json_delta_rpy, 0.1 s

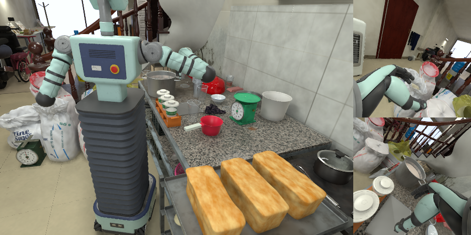R 357 -338 310, 1 0 -100, 94 34 1, 71, tips 13 -3 105, 18 81 106, 3 81 106. L 274 552 285, 91 4 -41, 7 -100 6, 53, tips 13 -6 105, 18 -72 106, 3 -72 105. Base. Camera -1064 -480 731, 88 9 -47, 12 -99 3

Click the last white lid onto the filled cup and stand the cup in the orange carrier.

{"right": {"position": {"x": -2.1, "y": -4.8, "z": 3.2}}}
